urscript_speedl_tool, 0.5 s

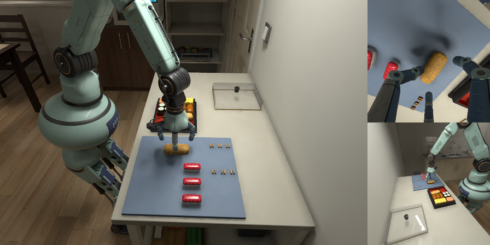R -29 575 608, -1 100 0, 2 0 100, 81, tips 0 -19 147, 54 32 147, -54 32 147. Base. Camera 641, 0 62 79, 100 0 0

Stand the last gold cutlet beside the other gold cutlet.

speedl(in_tool([-0.003, -0.001, 0.051, 0.00, 0.00, 0.00]), a=5)
rq_move(109)
set_thumb([0.000, 0.000, 0.000])
set_index([0.000, 0.000, 0.000])
set_middle([0.000, 0.000, 0.000])
set_base([0.000, 0.000, 0.000])
